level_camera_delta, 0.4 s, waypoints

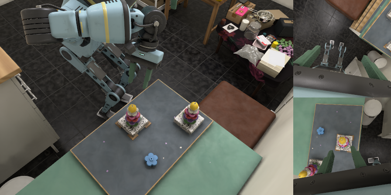R -15 592 467, -20 89 -42, -90 0 43, 44. L 139 490 807, 0 100 0, -42 0 -91, 110. Base. Camera 835, 2 83 56, 100 -2 0

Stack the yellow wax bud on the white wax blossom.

R502496503500500500500 L500500499 B500500500
